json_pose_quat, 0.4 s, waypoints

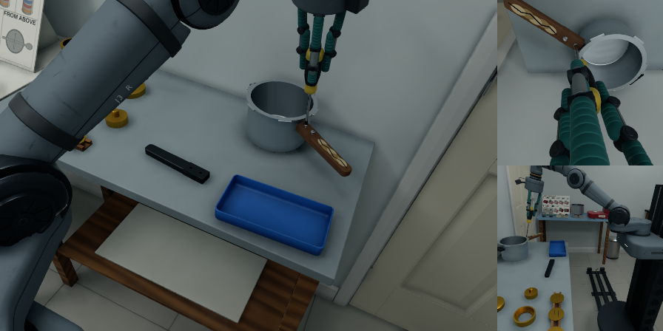R 697 -130 258, 23 -5 -97, -64 74 -20, 31. Base. Camera 66 -242 592, 68 23 -69, 41 -91 10
{"arm": {"position": [0.697, -0.130, 0.258], "rotation": [0.101, -0.352, 0.928, -0.068], "gripper": 0.031}, "base": [0.000, 0.000, 0.000]}

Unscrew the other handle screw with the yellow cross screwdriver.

{"arm": {"position": [0.698, -0.130, 0.256], "rotation": [0.059, -0.733, 0.670, -0.100], "gripper": 0.000}}
